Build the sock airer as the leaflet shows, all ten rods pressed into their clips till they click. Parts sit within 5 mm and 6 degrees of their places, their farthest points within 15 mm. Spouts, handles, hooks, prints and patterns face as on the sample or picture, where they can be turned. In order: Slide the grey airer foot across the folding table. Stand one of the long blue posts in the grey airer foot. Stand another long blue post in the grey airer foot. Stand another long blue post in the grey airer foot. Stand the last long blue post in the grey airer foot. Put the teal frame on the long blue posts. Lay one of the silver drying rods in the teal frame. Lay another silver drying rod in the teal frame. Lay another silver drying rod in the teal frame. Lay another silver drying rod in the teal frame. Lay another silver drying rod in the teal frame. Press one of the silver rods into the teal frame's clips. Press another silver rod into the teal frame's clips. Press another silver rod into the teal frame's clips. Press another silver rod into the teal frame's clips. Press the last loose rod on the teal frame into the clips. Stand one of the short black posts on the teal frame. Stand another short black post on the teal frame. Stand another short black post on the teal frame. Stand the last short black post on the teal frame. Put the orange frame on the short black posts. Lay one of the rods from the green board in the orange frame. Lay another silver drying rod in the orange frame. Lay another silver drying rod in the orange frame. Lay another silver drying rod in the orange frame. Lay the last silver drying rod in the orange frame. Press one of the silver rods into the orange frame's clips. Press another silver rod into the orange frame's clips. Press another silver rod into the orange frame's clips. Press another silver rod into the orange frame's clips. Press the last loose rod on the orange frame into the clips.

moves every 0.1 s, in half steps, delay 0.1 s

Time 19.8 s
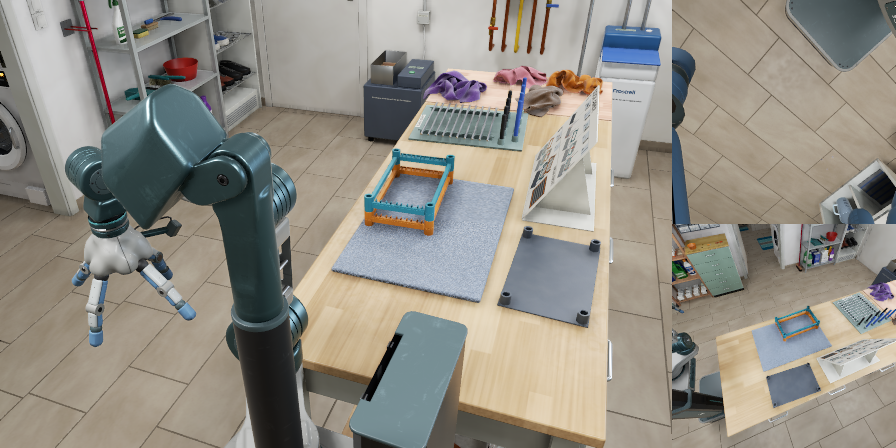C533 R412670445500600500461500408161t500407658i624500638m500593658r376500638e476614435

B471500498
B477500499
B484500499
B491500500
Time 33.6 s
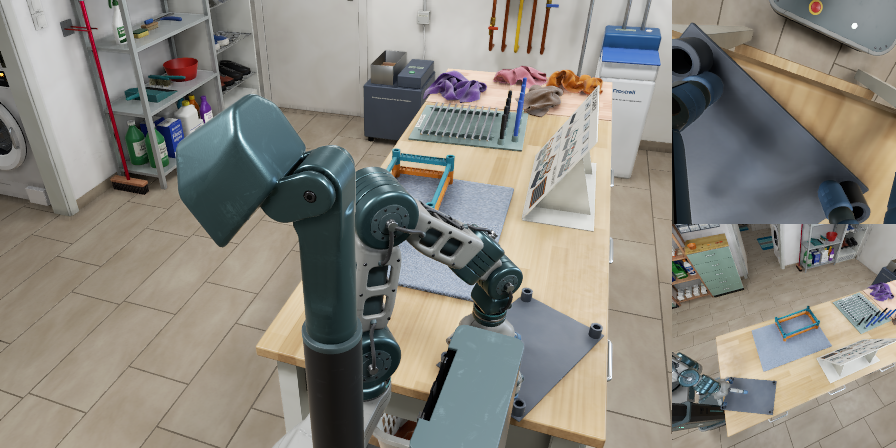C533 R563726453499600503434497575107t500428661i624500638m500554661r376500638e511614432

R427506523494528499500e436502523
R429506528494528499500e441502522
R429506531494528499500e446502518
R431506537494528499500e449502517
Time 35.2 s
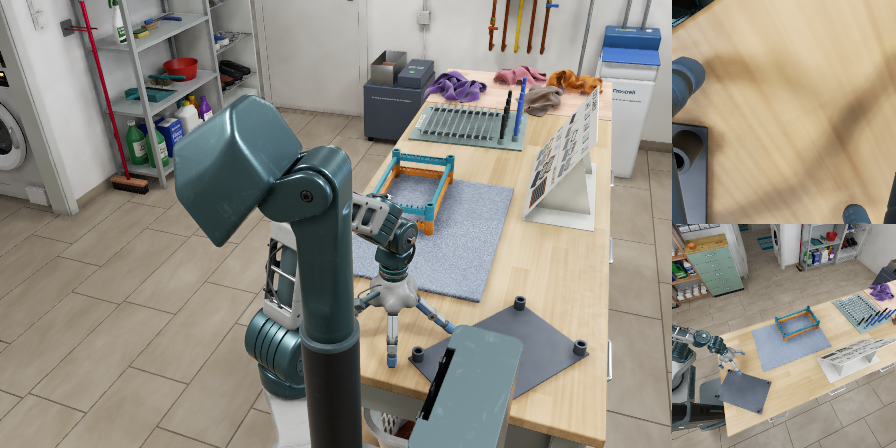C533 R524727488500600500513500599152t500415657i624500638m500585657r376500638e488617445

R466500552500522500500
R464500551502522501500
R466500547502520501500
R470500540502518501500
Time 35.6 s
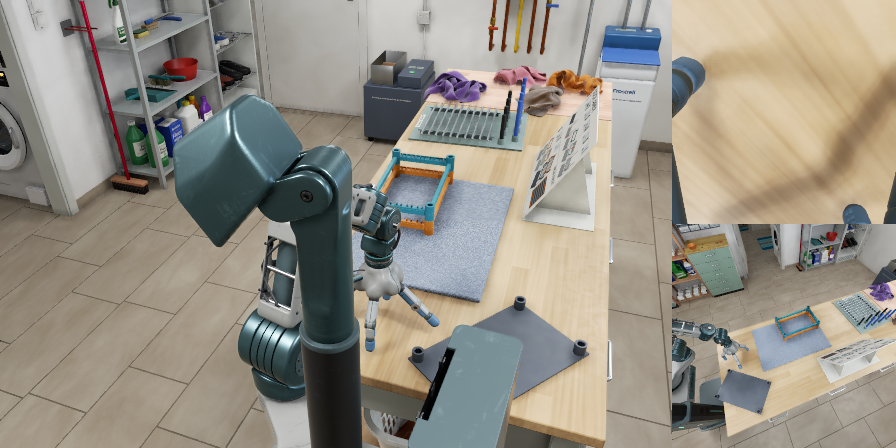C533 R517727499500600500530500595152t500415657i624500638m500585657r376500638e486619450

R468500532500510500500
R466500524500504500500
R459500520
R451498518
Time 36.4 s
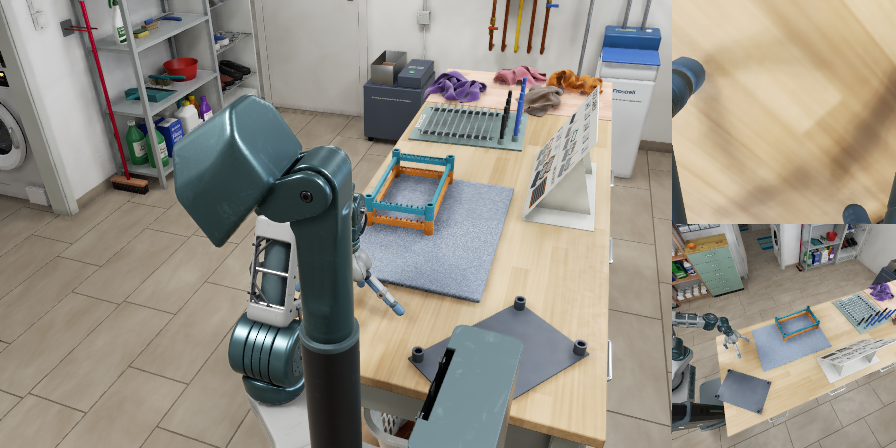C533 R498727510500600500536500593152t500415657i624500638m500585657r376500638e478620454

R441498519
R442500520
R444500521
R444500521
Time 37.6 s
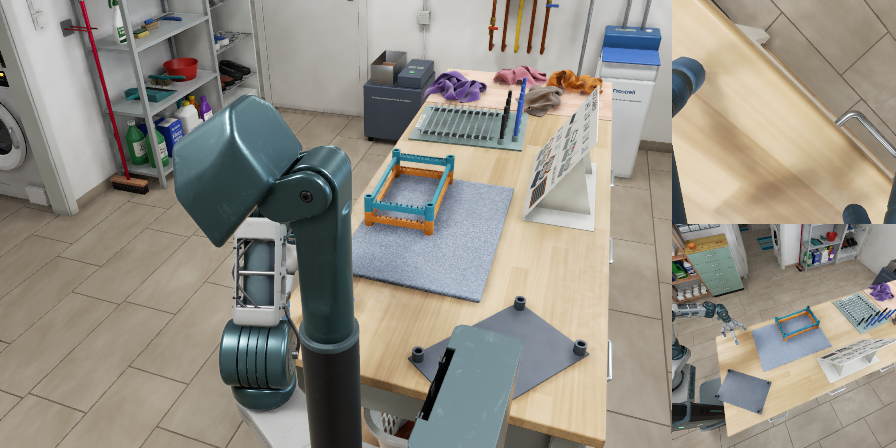C533 R474727520500600500536500593152t500415657i624500638m500585657r376500638e469623459

hold
Rt500513500i498500501m500492500r502500501
Rt500536502i488500510m500476504r512500510
Rt500540501i485500512m500476504r515500512
Rt500533500i479500514m500477502r521500514
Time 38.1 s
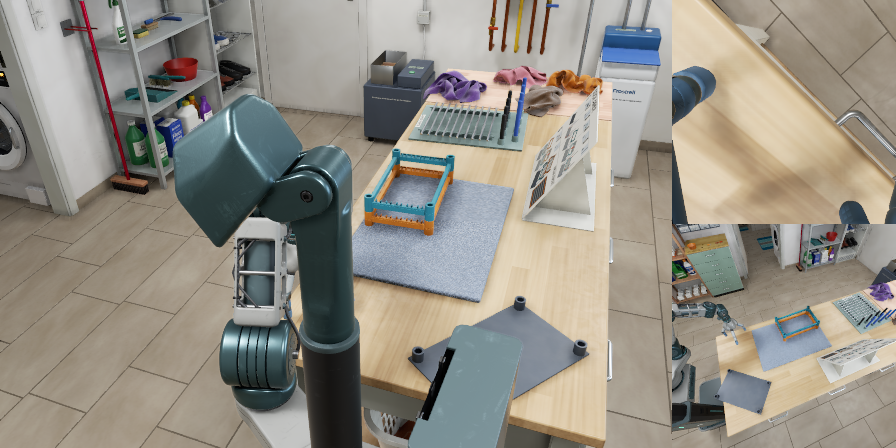C533 R474727520500600500536500593113t500439659i618500644m500572660r382500644e469623459

Rt500521498i478500513m500477499r522500513
Rt500511499i478500511m500477498r522500511
Ri477500509m500478497r523500509
Ri476500508r524500508
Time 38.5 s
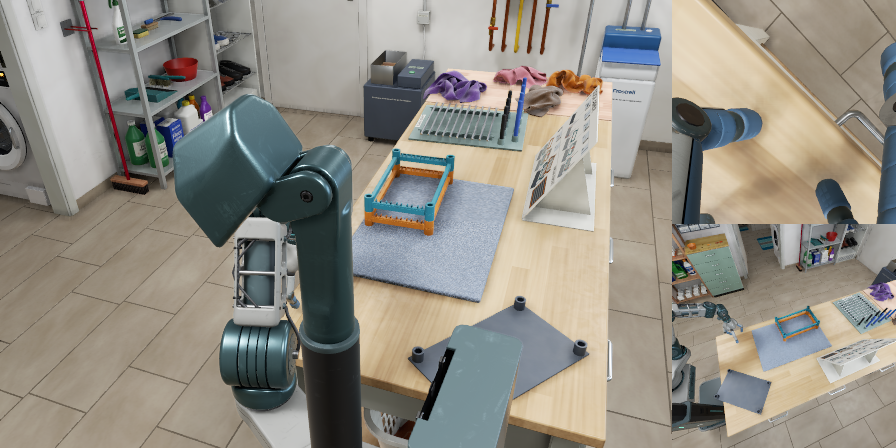C533 R474727520500600500536500593058t500467658i592500659m500544660r408500659e469623459

Ri476500506r524500506
Ri480500504r520500504
Ri486500502r514500502
Ri490500500r510500500
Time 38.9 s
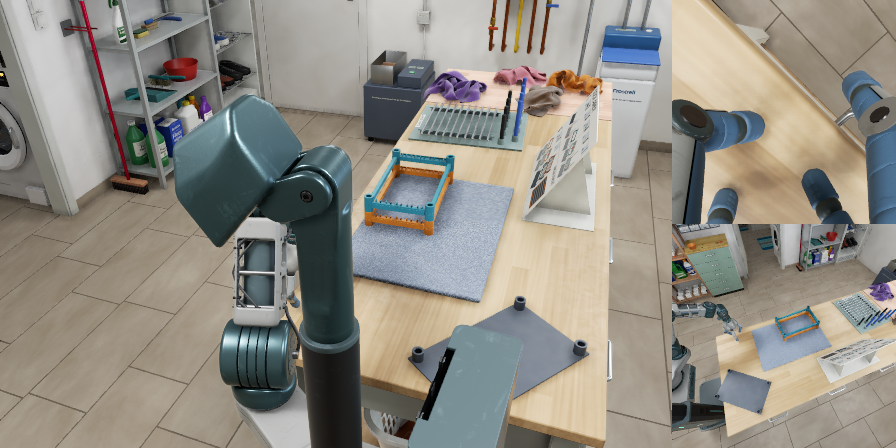C533 R474727520500600500536500593047t500467658i566500666m500533658r434500666e469623459

Ri493500499r507500499
R500488500i493500499r507500499
R501470498i492500499r508500499
R508460493501498498500i492500499r508500499
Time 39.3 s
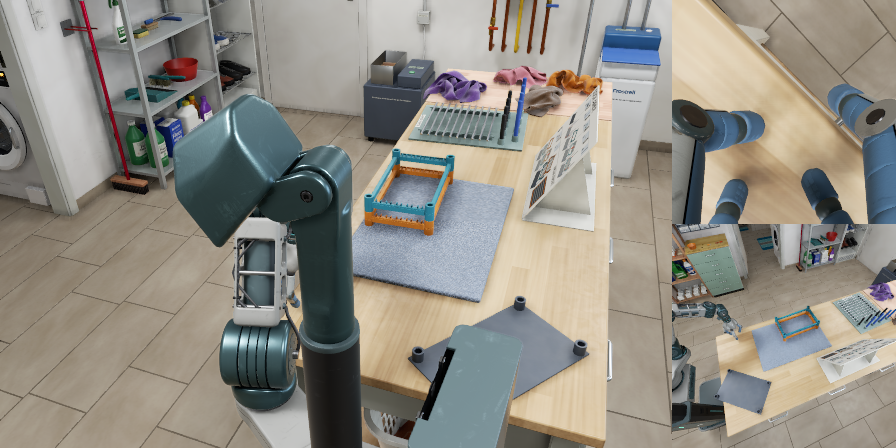C533 R474725520500600500536500593047t500467658i556500666m500533658r444500666e469623457

R525462484499494497500i492500498r508500498
R546472471498492496500i493500498r507500498
R570480457498488496500i493500498r507500498
R585488447497484498500i493500497r507500497
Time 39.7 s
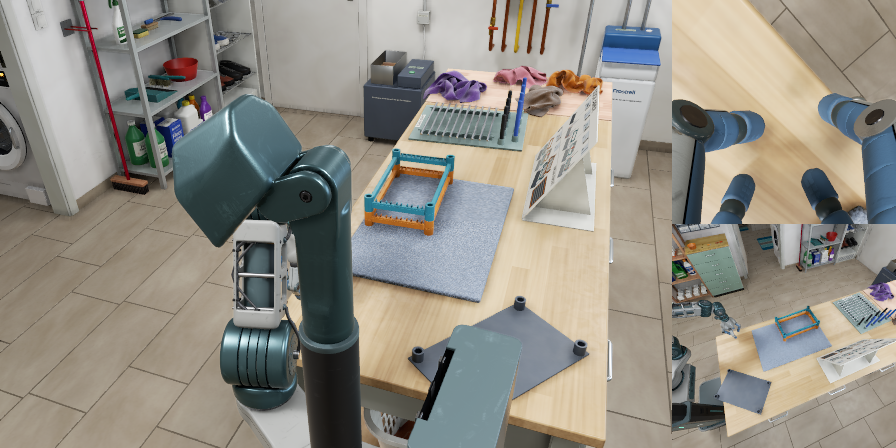C533 R480718515502600500531500595047t500467658i546500664m500533658r454500664e471619451

R593492442495484497500i493500497r507500497
R594496443496484495500i493500497r507500497
R593496442494482494500i493500496r507500496
R592496440493482496500i494500497r506500497
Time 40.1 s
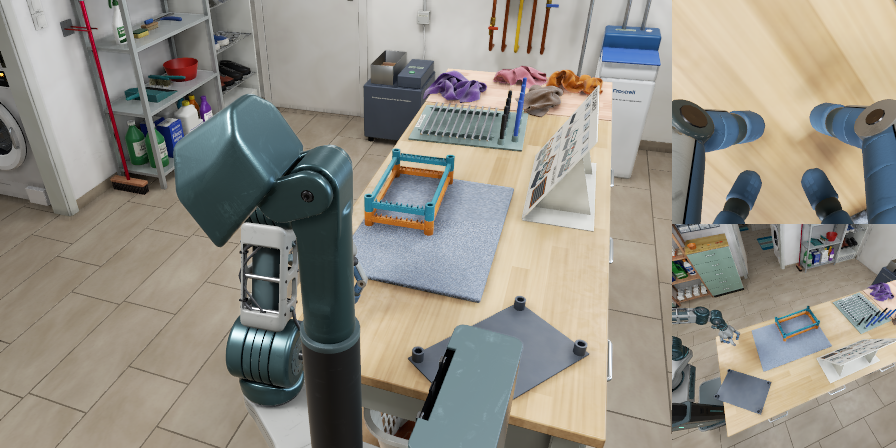C533 R500716503504600498520501598047t500467658i538500660m500533658r462500660e476616444

R591496437492484498500
R588496435494484499500
R585494431492484498500
R583494427492484498500
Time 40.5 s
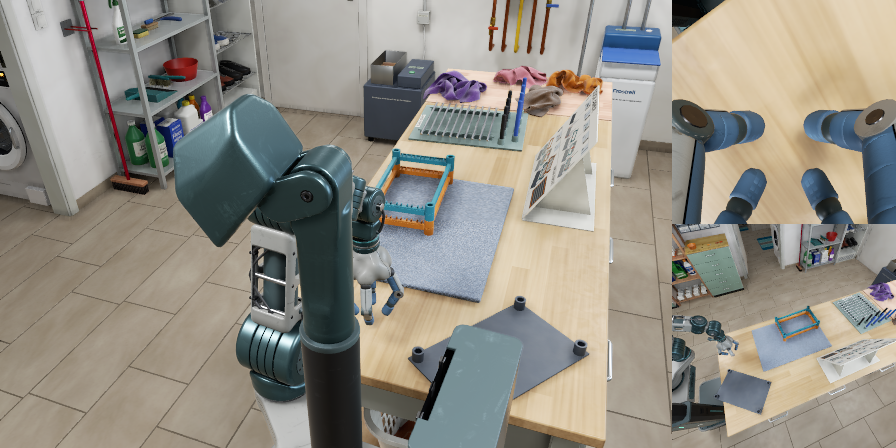C533 R518716488505600494507506600047t500467658i533500658m500533658r467500658e481615439

R578496424491484500500
R575496421492484502500
R573494417492484502500
R571494416492484502500
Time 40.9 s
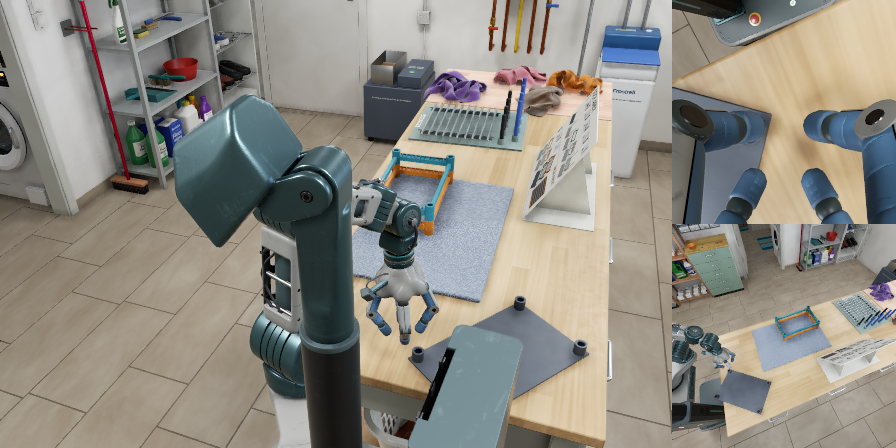C533 R534715471506599490496511599047t500467658i533500658m500533658r467500658e485614435

R566496413491484504500
R564496412491484504500
R565496410490482506500
R564496412492484507500
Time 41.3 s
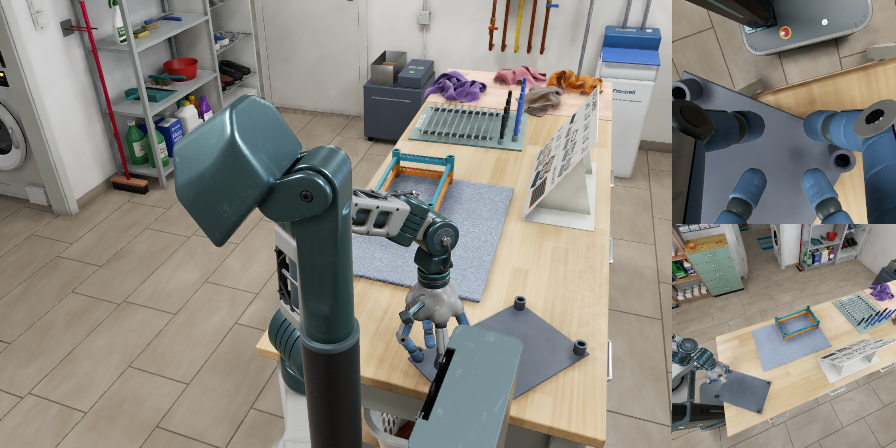C533 R548714452504599485483516597047t500467658i533500658m500533658r467500658e491614433

R561498417492486507500
R550504432493488508500
R534514453494490506500
R520516472496492502500
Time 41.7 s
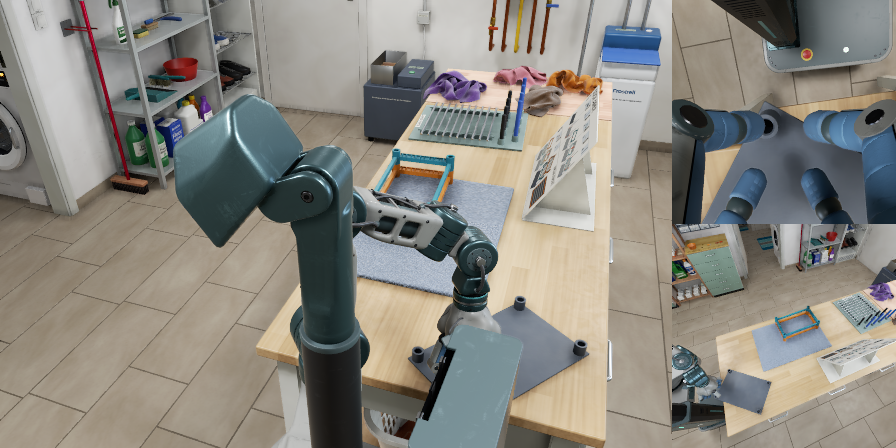C533 R559714436499598480473519594047t500467658i533500658m500533658r467500658e500614433

hold
hold
hold
R500500500
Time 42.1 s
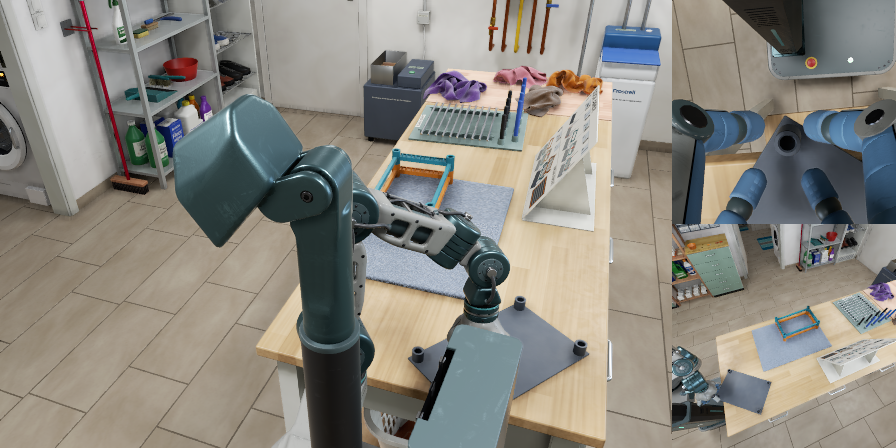C533 R560716433499598479470520593047t500467658i533500658m500533658r467500658e501614433

R500502500
R501514503
R502528504
R502536504
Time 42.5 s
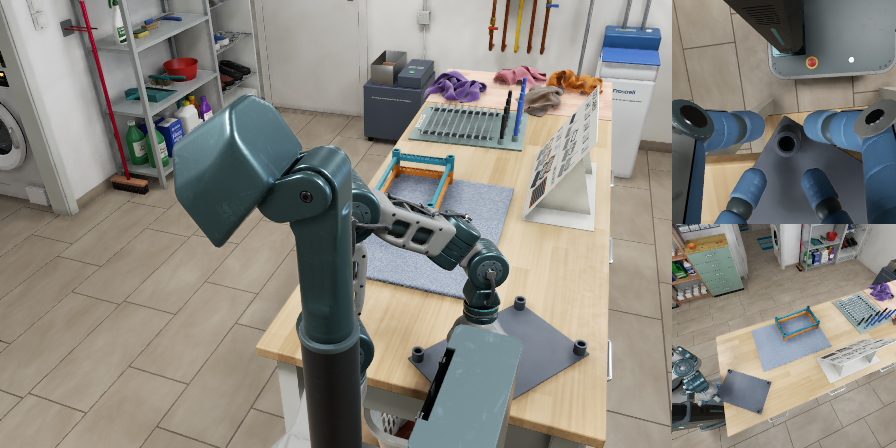C533 R560718434499598479470520593047t500467658i533500658m500533658r467500658e503614434

R501538503
R499534502
R500528500
R500516500
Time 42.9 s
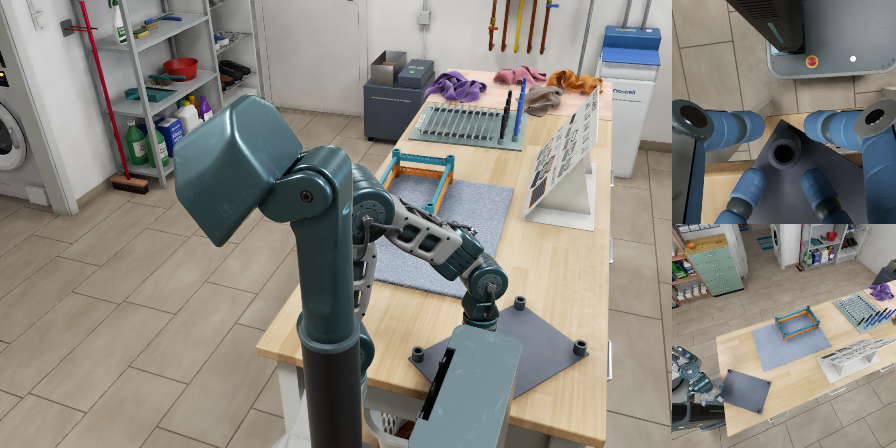C533 R561726434499598479470520593047t500467658i533500658m500533658r467500658e508615436

R500506500
hold
hold
Rt500515502i491500501r509500501
Rt500516502m500491502
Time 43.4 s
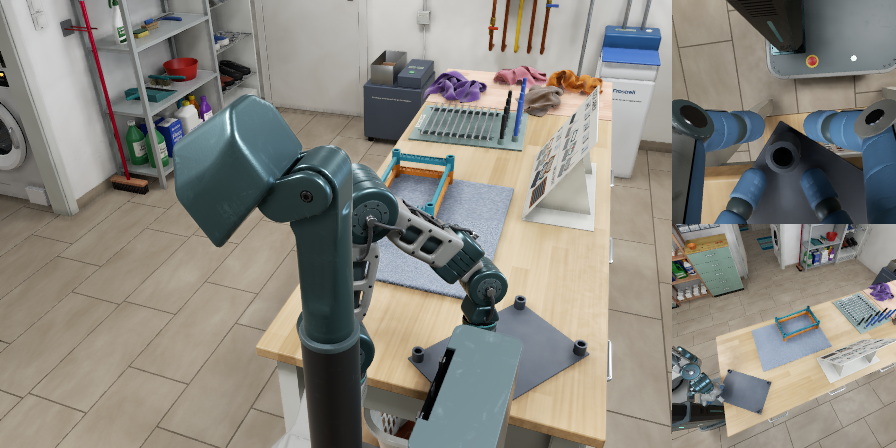C533 R561726434500598479470520593046t500468658i533500658m500533658r467500658e509615436

Rt500519499i491500501r509500501
Rt500518495i489500500r511500500
Rt500526489i488500499m500496500r512500498
R498502503t500528486i486500497r514500497
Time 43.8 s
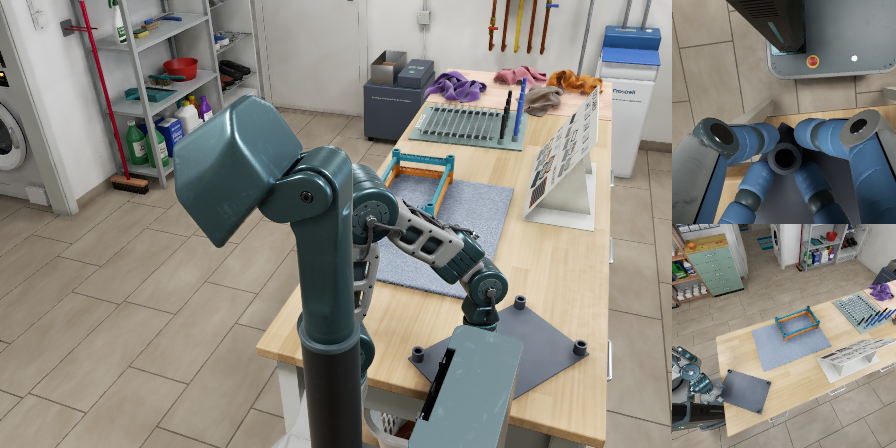C533 R561726433500598479471520593021t500485660i521500659m500525660r480500659e509615436

Rt500530482i485500495r515500495
R498502508t500533477i484500494m500495499r515500495
Rt500533475i486500494m500492498r515500494
Ri488501495m500489497r513500495
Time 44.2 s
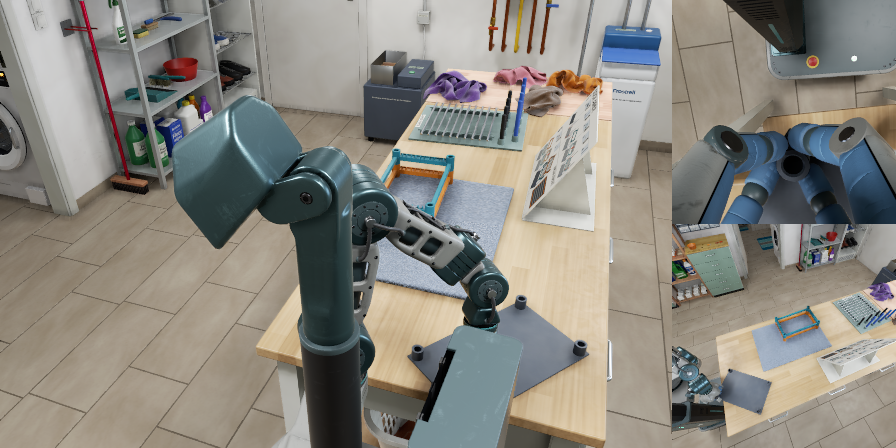C533 R561726433499598480471519594020t500492658i517500660m500530661r485500659e508615435

Rt500529476i489501496m500486496r510501495
Rt500527477i491501496m500484495r508501496
hold
Rt500486502i509500500m500489500r496500501
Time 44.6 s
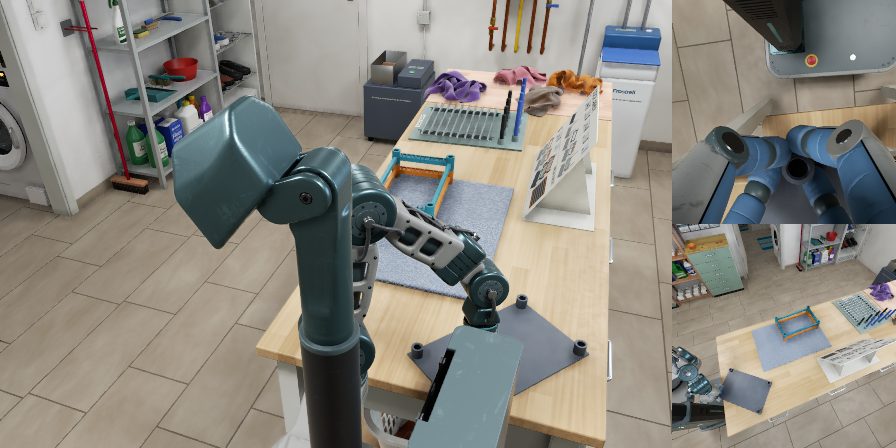C533 R561726433499598481471518594020t500495655i515500660m500534661r487500659e508615435

Rt500481503i509500500m500490501
Rt500480503i509500499r498500500
Rt500488503i504500498m500493500
R503506495t500504501i497500498m500494500r503500498
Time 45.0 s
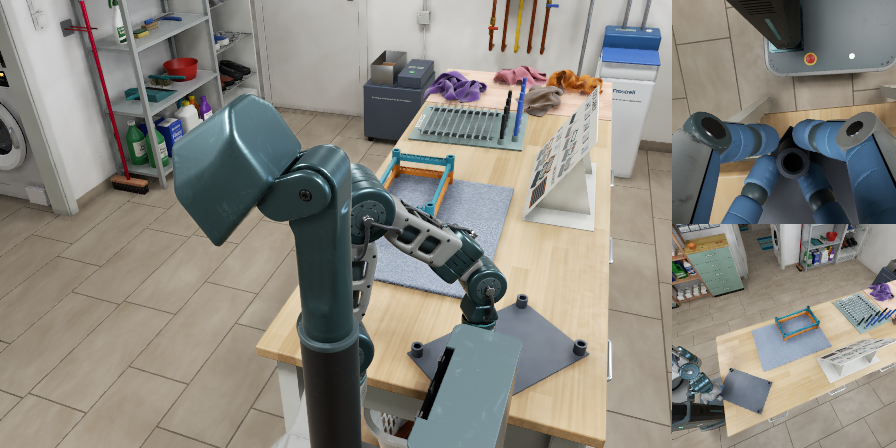C533 R560726435500598480470518593033t500476658i524500659m500528662r483500660e508615435

Rt500510499i494500499m500492499r505500498
R504506493498502499500t500510498r506500497
hold
Rt500503500i495500499m500492499r502500500
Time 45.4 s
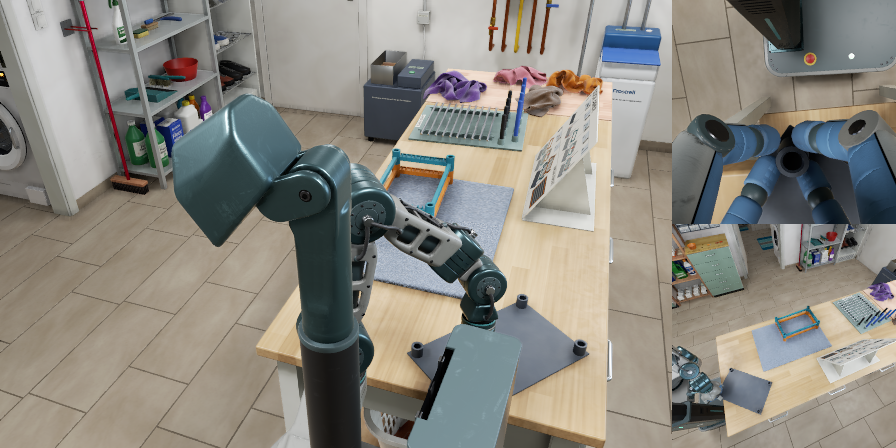C533 R560726435499598481470518594024t500485657i521500658m500528663r483500659e508615435

Ri492500498m500491499r503500500
Ri489500497r505500500
R504508493i487500495m500490499r506500498
Rt500501499i485500493r507500497
R503508495t500502498i484500492r508500495
R494506499496504500500
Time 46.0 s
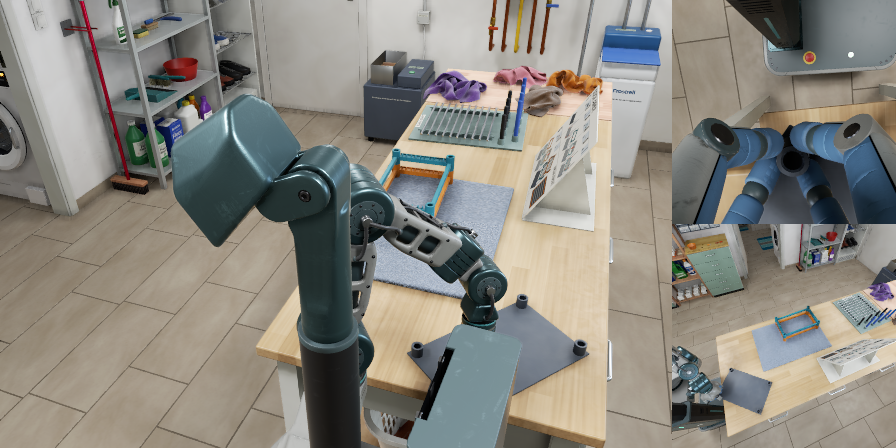C533 R560725435499598481470518594022t500486657i520500659m500527664r484500660e507615435

R483504506496506500500
R471504511496508500500
R458504517497510501500t500501501i499500498r504500498
R448504523499512502500t500502500i500500498m500491498r510500497
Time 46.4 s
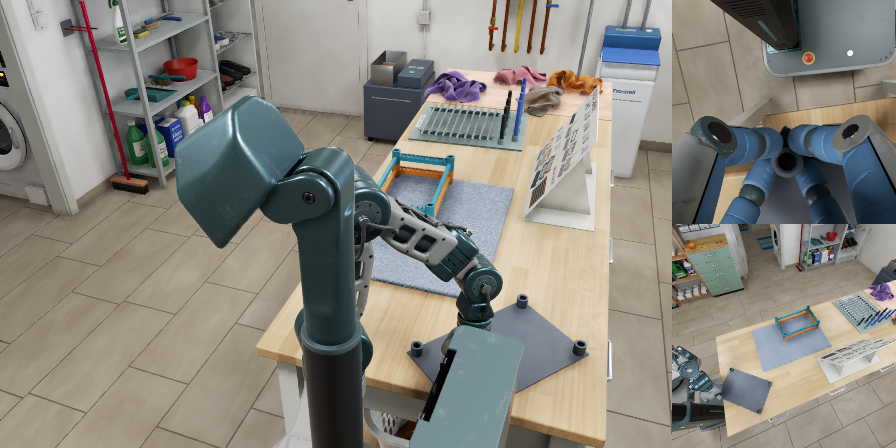C533 R557725436500598480477519595022t500484658i516500657m500525665r477500661e504615435

R440504525498514503500t500505500i502500499m500491499r518500493
R434504527498516503500t500510496i502500500m500494499e460502509
R431504528500516504500t500514494i501500501m500495500e456504509
R428504530500514504500t500517490m500495499
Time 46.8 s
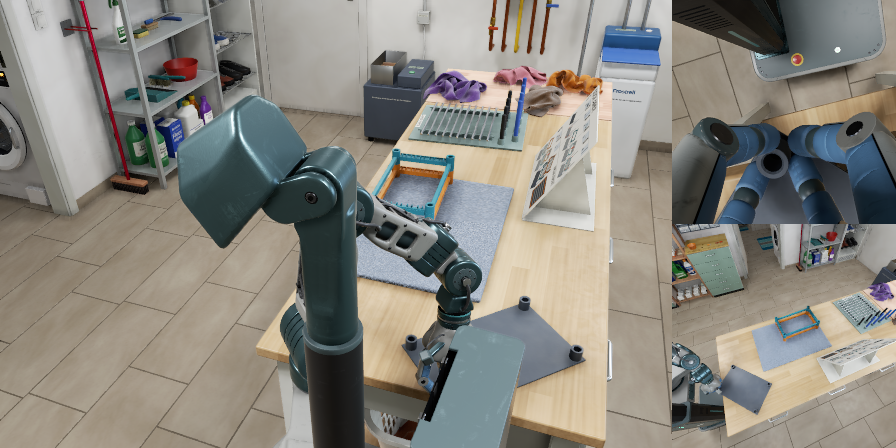C533 R547725441498598480489520597015t500483660i518500656m500516663r469500664e496615437

R429504531500514504500
R431504532500514504500
R428504526500516504500t500491505
R437500522501518503500t500488507
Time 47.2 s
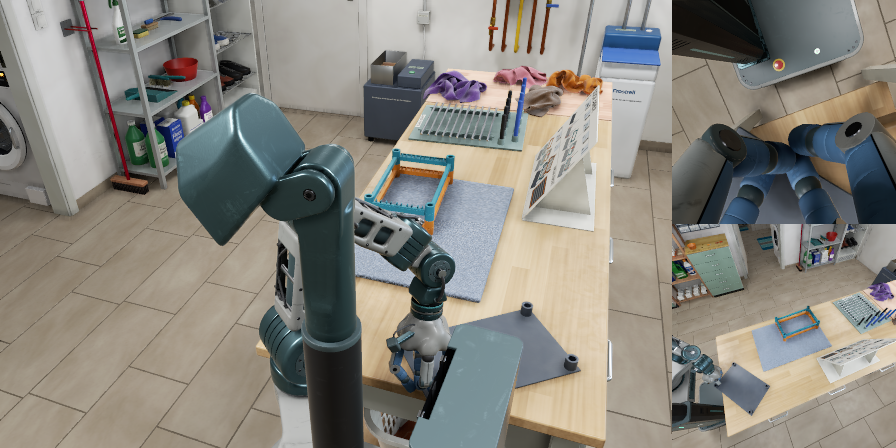C533 R533726448495598480499520598000t500497652i518500657m500513663r486500659e488615436

R447500525501518503500t500488506
R447500528499516502500
R446500527500516500500e469504498
R447500528502516501500t500499500
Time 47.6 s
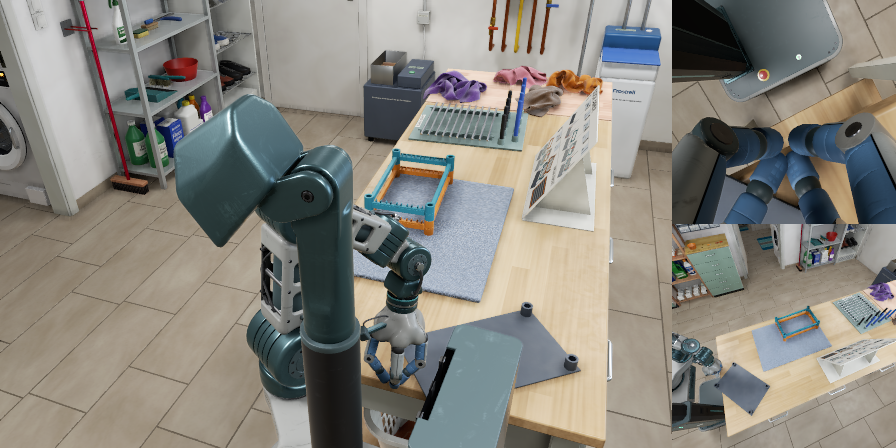C533 R522726454492598481511520597010t500485658i518500657m500513663r491500656e482615435

R447500528502516501500t500499500
R449500529500514500500
R446500529500514500500
R446500529502514501500
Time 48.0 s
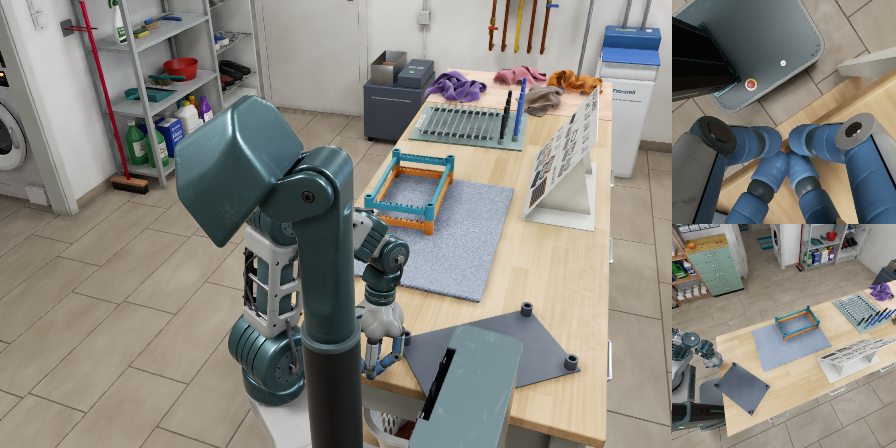C533 R511726460490598482522520596011t500484658i518500657m500514663r493500656e477615435

R448500530501516503500
R450500531499514502500
R448500530500514500500
R448500530502514501500
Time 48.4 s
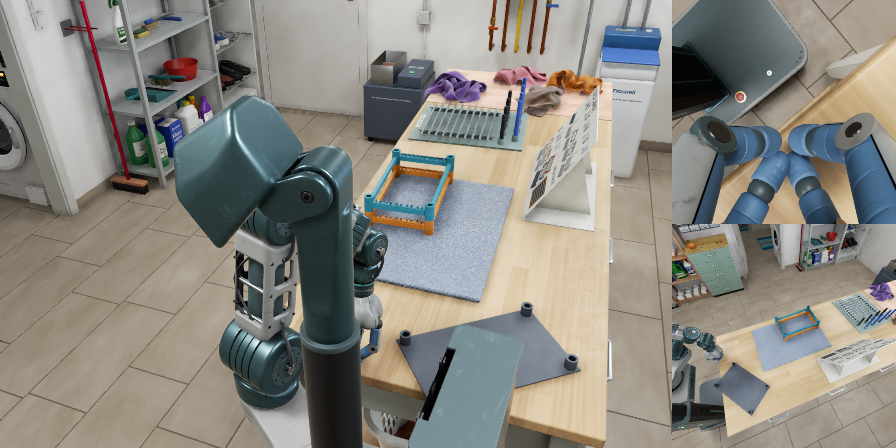C533 R500726467488598483532520593011t500484658i518500657m500514663r493500656e474615435

R450500531502514501500
R451500534502514501500
R451500534500514500500
R452500532500514500500
